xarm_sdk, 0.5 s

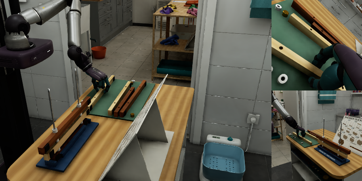R 450 84 33, 5 0 -100, 100 5 5, 28, tips 15 25 124, 24 68 125, 7 69 125, -10 40 66, -22 39 60. Base. Camera 1011 -1160 689, -26 86 -44, 96 28 0
arm.set_servo_cartesian([450.2, 83.8, 33.1, 177.2, 0.1, 92.8])
arm.set_gripper_position(246)
arm.move_thumb(14.6, 25.4, 124.0)
arm.move_index(23.7, 67.7, 125.0)
arm.move_middle(6.7, 68.5, 125.2)
arm.move_ring(-10.0, 40.3, 66.1)
arm.move_little(-21.6, 38.7, 59.7)
base.move(0.0, 0.0, 0.0)

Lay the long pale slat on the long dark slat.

arm.set_servo_cartesian([450.3, 84.0, 33.2, 177.2, 0.1, 92.8])
arm.set_gripper_position(129)
arm.move_thumb(14.8, 31.2, 124.0)
arm.move_index(23.8, 60.7, 125.1)
arm.move_middle(6.7, 60.2, 125.3)
arm.move_ring(-10.0, 40.3, 67.0)
arm.move_little(-20.5, 38.7, 59.7)
base.move(0.0, 0.1, 0.0)
